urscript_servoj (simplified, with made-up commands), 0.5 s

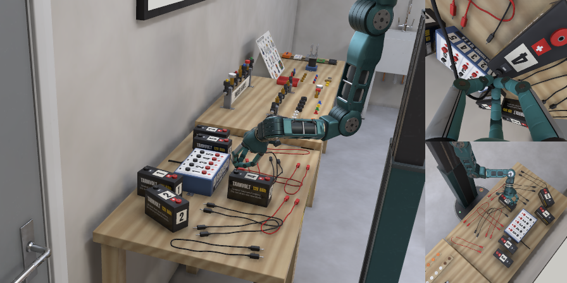R joints -37 -1 97 -57 -97 -62, 430 82 137, 46 -11 -88, -16 97 -21, 5, tips 0 -14 152, 3 2 150, -12 7 152. Torso joints 843. Base. Camera 99 1633 888, 25 -89 -39, -95 -30 6
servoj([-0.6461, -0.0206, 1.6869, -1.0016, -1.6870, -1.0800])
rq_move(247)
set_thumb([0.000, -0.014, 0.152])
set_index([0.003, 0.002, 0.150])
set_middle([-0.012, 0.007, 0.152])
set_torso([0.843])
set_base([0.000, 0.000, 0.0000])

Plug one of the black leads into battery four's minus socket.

servoj([-0.6457, -0.0168, 1.6439, -0.9969, -1.6673, -1.0490])
rq_move(255)
set_thumb([0.000, -0.003, 0.146])
set_index([-0.008, -0.004, 0.143])
set_middle([0.002, -0.001, 0.143])
set_base([0.000, 0.000, -0.0002])
